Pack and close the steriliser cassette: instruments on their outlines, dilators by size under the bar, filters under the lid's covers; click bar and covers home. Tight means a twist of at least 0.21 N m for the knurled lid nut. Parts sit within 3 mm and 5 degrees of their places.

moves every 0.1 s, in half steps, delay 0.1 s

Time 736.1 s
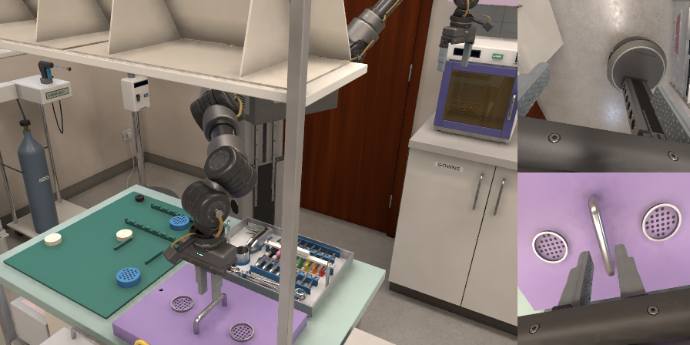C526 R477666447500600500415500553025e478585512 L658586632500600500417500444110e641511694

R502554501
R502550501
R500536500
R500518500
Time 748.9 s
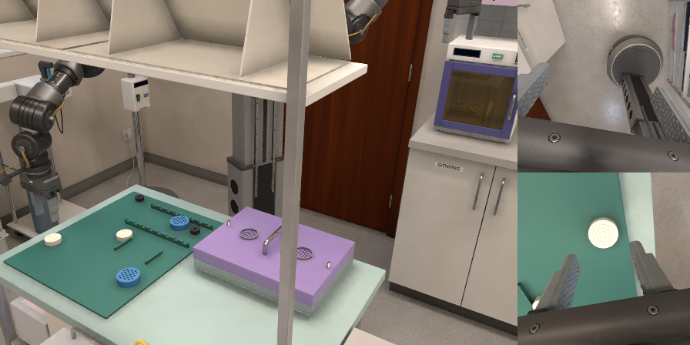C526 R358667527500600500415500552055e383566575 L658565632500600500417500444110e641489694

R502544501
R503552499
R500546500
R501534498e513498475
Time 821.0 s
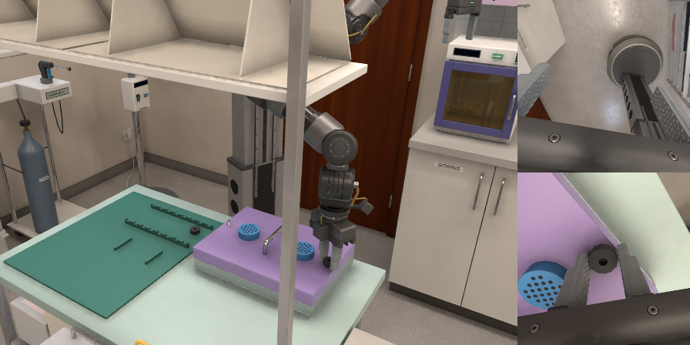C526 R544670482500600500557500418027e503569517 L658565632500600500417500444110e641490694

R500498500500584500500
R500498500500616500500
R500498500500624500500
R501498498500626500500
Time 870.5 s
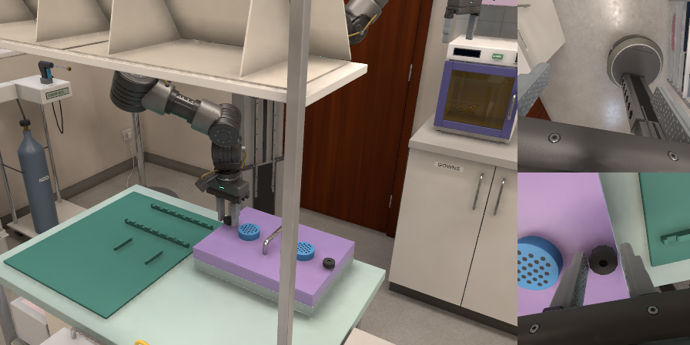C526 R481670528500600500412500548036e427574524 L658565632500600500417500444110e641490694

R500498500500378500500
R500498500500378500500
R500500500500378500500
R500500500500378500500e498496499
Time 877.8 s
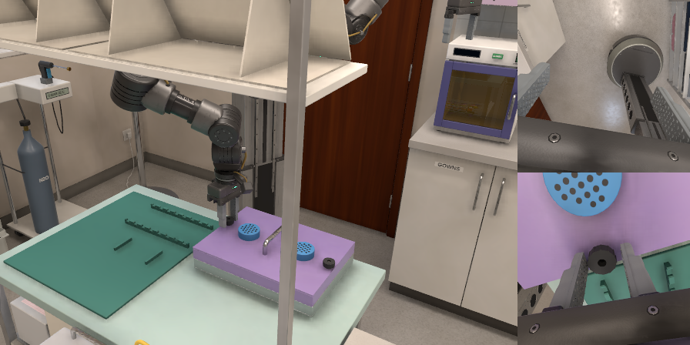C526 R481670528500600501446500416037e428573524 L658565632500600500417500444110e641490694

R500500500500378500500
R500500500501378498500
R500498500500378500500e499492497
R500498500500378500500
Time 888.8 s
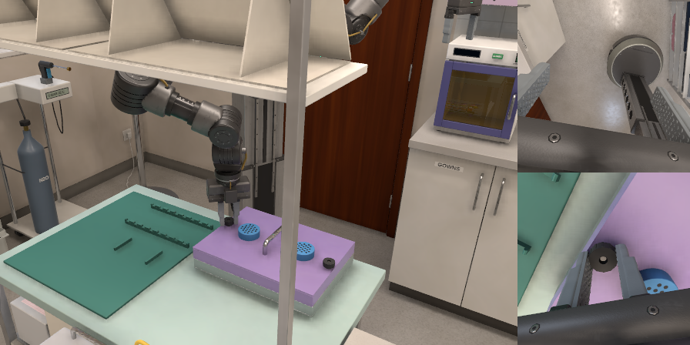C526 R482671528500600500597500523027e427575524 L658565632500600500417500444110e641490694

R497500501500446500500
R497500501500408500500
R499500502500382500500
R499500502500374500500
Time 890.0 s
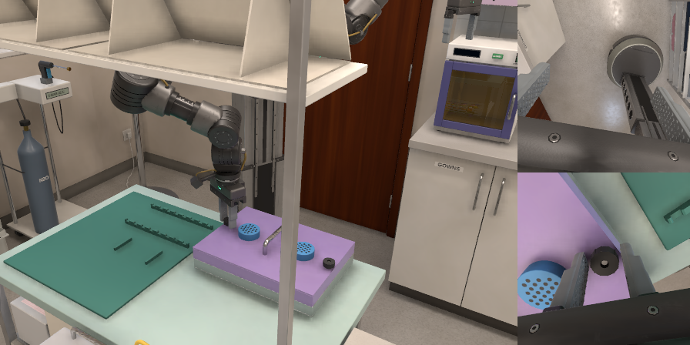C526 R481671528500600500435500576036e427575524 L658565632500600500417500444110e641490694

R500498500500374500500
R500500500500374500500
R500500500500376500500
R500500500501374498500e501492498
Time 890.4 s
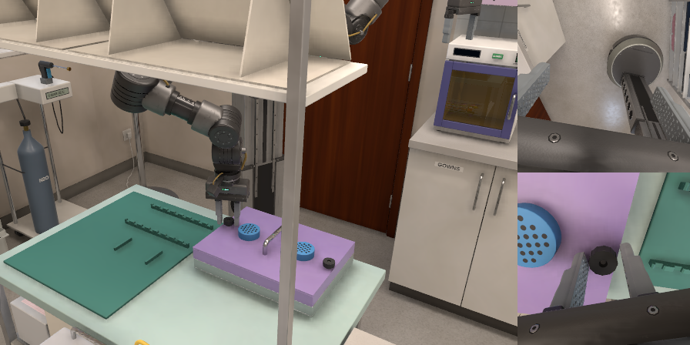C526 R481671528500600500400500504036e428574524 L658565632500600500417500444110e641490694

R500500500501374498500
R500500500500376500500
R500500500498374499500
R500500500498374499500
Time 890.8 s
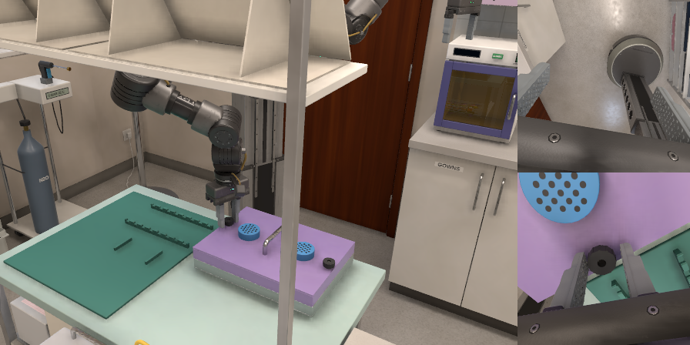C526 R481671528499600500429500430036e428573523 L658565632500600500417500444110e641490694

R500500500501374498500e501492498
R499500502500374500500
R500498500500374500500
R500500500500374500500
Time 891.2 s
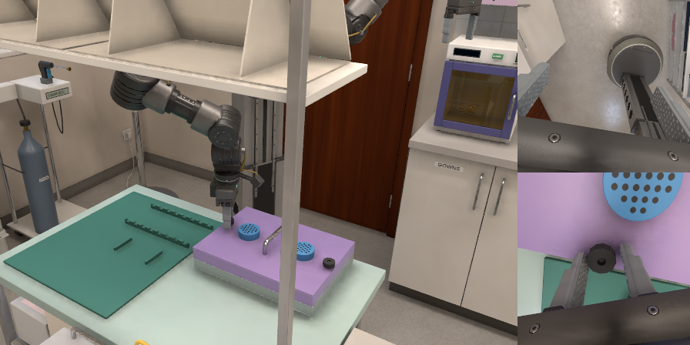C526 R481671528500600500503500400036e428572523 L657565632500600500417500444110e641490694

R500500500500376500500
R500500500500382500482
R500500500500416500500
R500500500500456500500
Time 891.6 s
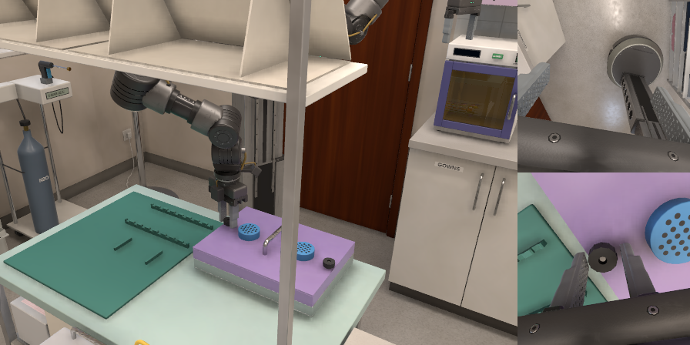C526 R481671528500600500573500432034e428572523 L658565632500600500417500444110e641490694

R500500500500486500500
Re502490497
hold
hold
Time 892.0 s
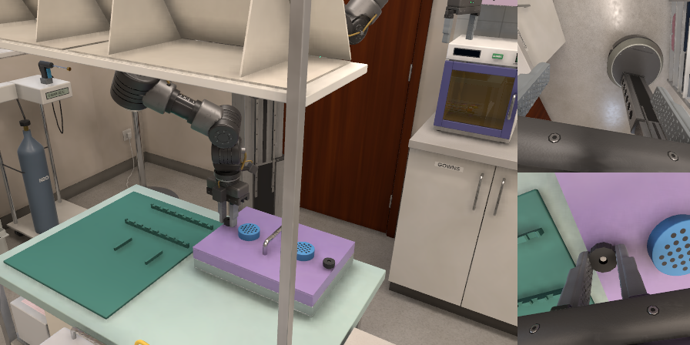C526 R481671528500600500580500441026e428572523 L658565632500600500417500444110e641490694

hold
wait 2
R500500500500540500500
R500500500500582500500
R500500500500610500500
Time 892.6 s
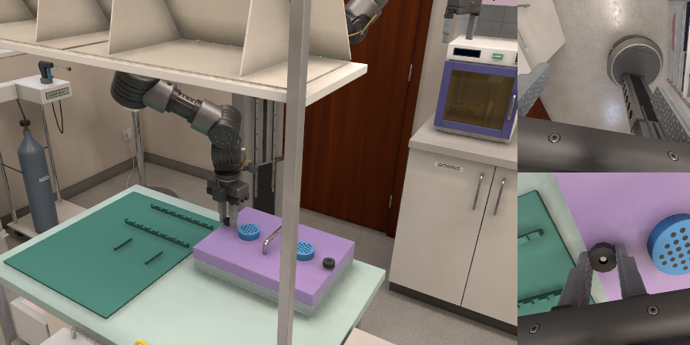C526 R481671528500600500576500435026e429571523 L658565632500600500417500444110e641490694

R500500500500614500500
R501500498500614500500
R501500498500612500500
R501500498500612500500e501496498
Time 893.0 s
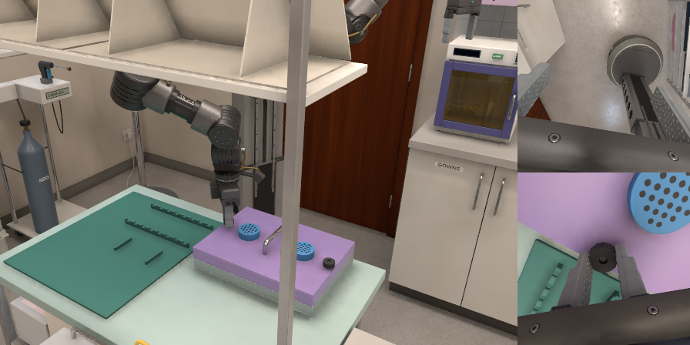C526 R481671528500600500514500401026e428573523 L657565632500600500417500444110e641490694

R502500497500614500500
R501500496500614500500
R501500496500614500500
R501500496500614500500
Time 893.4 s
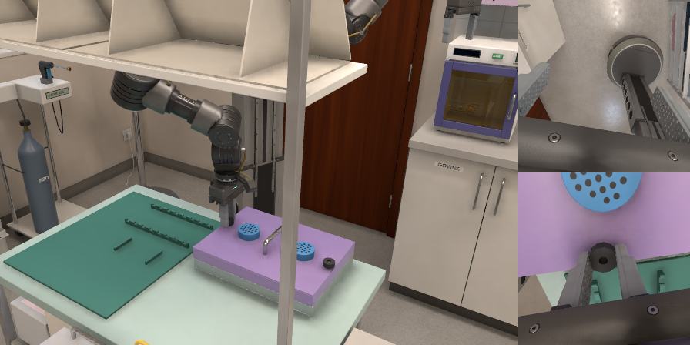C526 R481671528500600500444500417026e428573523 L658565632500600500417500444110e641490694

R499500494500614500500
R499500494500614500500
R500500493500614500500e500498500
R497500493500614500500
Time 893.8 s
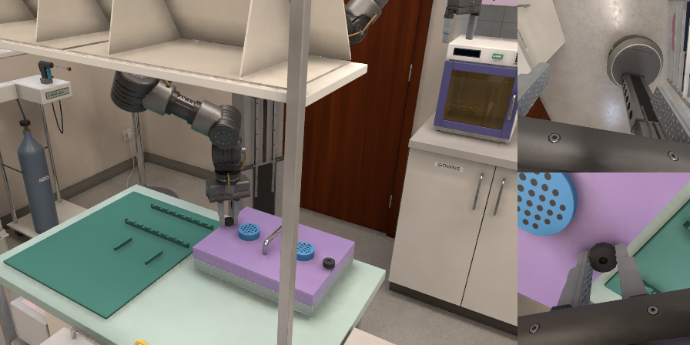C526 R482671529500600501403500477026e428574524 L658565632500600500417500444110e641490694

R497500493499610502500
R497500493499590502500
R497500493499568502500
R496500492499552502500
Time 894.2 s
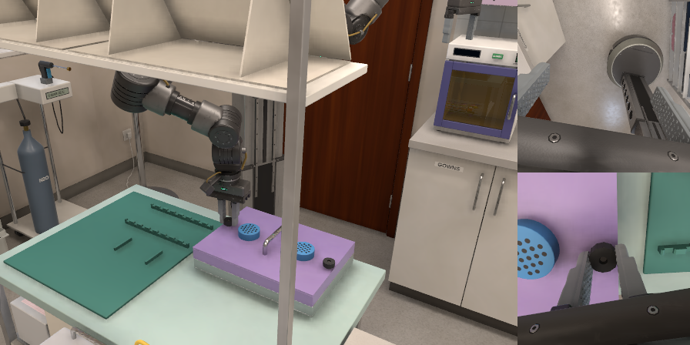C526 R482671529500600501410500544026e428574524 L658565632500600500417500444110e641490694

R495500494499548502500
R495500494499548502500
R495500494499548502500
R495500494499548502500e502492497
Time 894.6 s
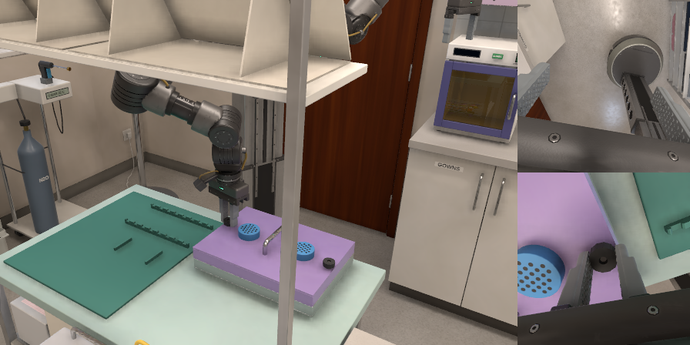C526 R482671528501600500430500571026e427575524 L658565632500600500417500444110e641490694

R495500494499548502500e502492497
R495500494499548502500
R495500494499548502500
R493500495499548502500
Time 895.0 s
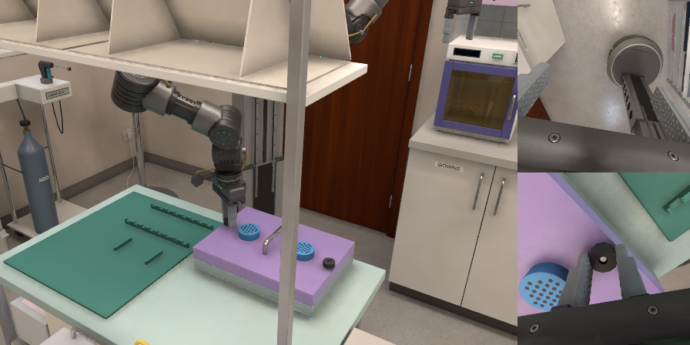C526 R482671528501600500455500589026e428574524 L658565632500600500417500444110e641490694

R493500495499548502500
R493500495499548502500
R493500495501546503500
R493500495502538501500
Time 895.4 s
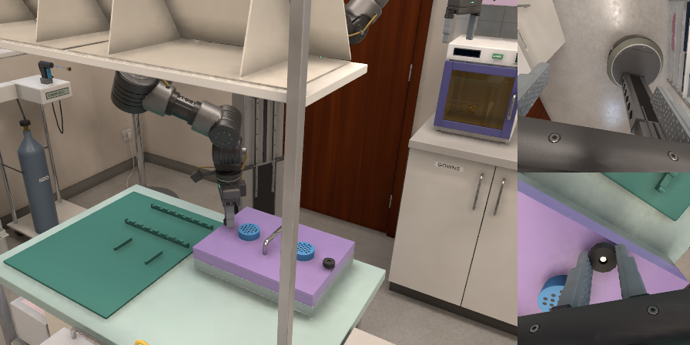C526 R482671528501600500485500599026e427575524 L658565632500600500417500444110e641490694

R498500499500500500500
hold
hold
hold
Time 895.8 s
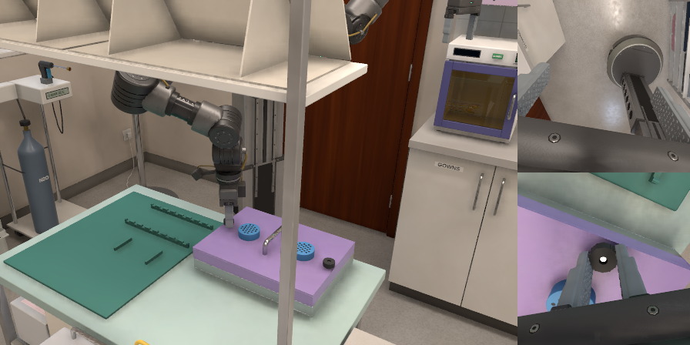C526 R482671528501600500493500600026e427575524 L658565632500600500417500444110e641490694

hold
R498500499500500500500
R498500499500518500500
R498500499500534500500
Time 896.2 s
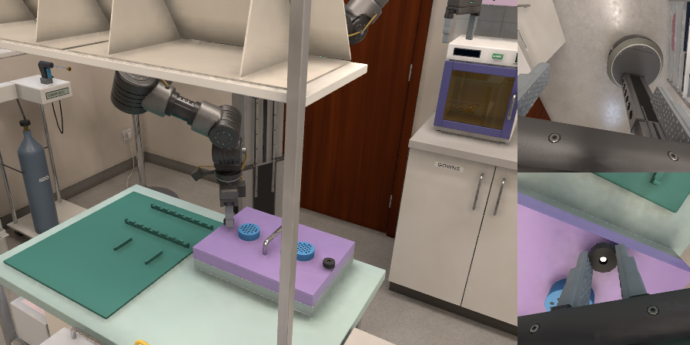C526 R482671528501600500492500600026e427575524 L658565632500600500417500444110e641490694

R498500499500532500500
hold
hold
hold
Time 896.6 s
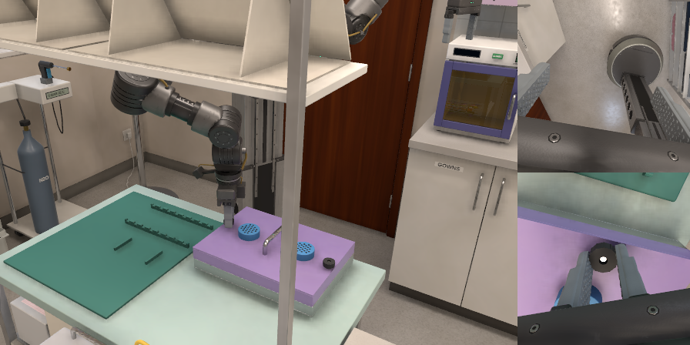C526 R482671528501600500507500600026e427575524 L658565632500600500417500444110e641490694

R498500499500504500510
R498500499500504500508
R500500500500502500500
hold
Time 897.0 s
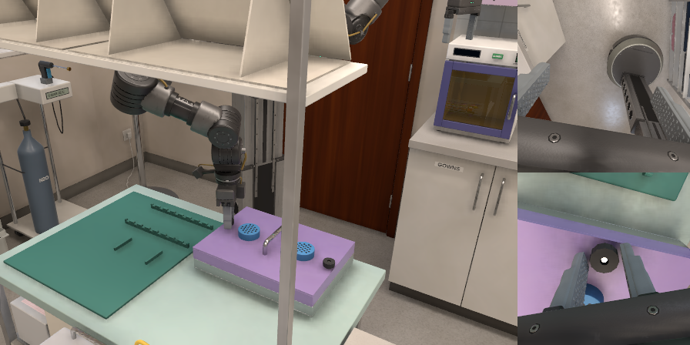C526 R482671528501600500509500600036e427575525 L658565632500600500417500444110e641490694

hold
hold
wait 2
R499486502
R499470502
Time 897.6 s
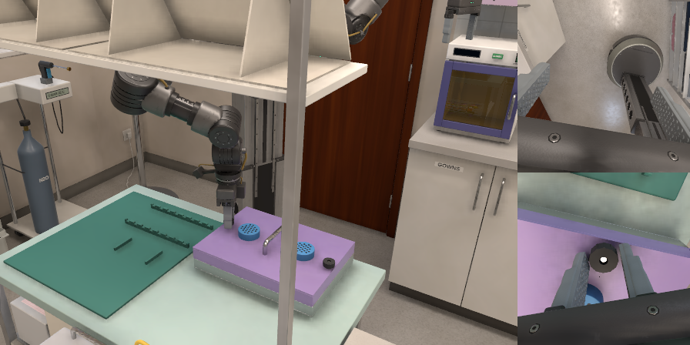C526 R482671528501600500509500600034e427575524 L658565632500600500417500444110e641490694

R500446500
R500428500500500500511e490462500
R500408500e494442498
R498398499500500500521e495424497
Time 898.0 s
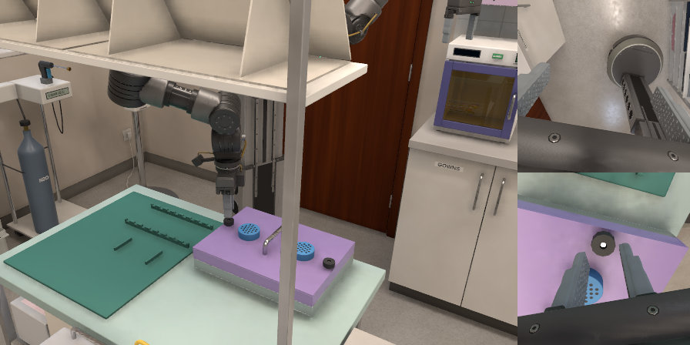C526 R482661528501600500509500600035e426571525 L658565632500600500417500444110e641490694

R498402499e498420499 Le499500502
R500416500502500501505e499426502
R499438502e501446503
R499456502e498464503
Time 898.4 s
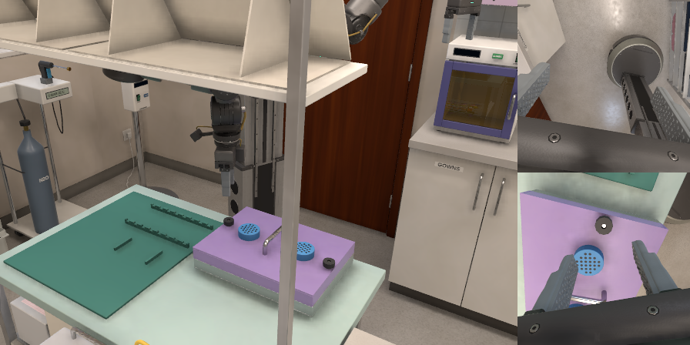C526 R482643528501600500509500600060e424557525 L658565632500600500417500444110e641490694

R498478499
hold
hold
hold
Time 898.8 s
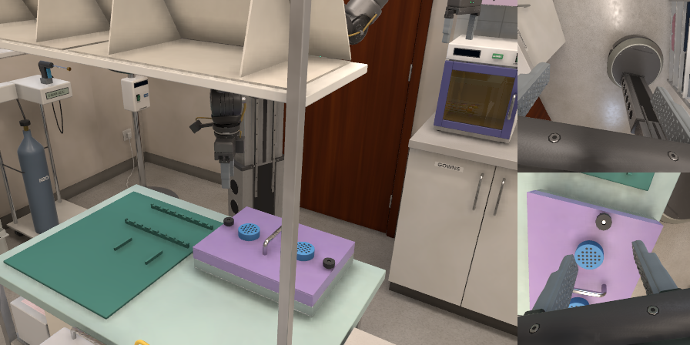C526 R482639528501600500509500600060e424553526 L658565632500600500417500444110e641490694

hold
hold
hold
hold
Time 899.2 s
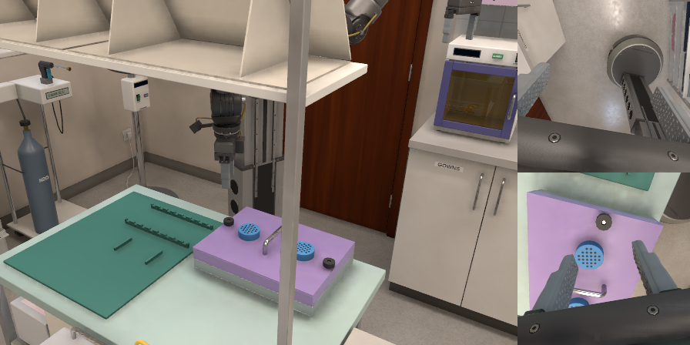C526 R482639528501600500509500600060e424553525 L658565632500600500417500444110e641490694

hold
hold
hold
hold
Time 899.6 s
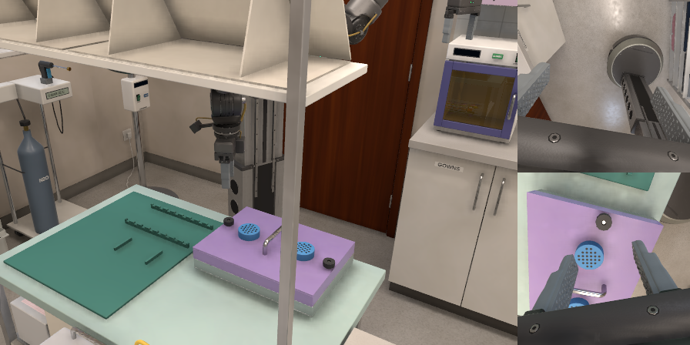C526 R482639528501600500509500600060e424553525 L658565632500600500417500444110e641490694

done
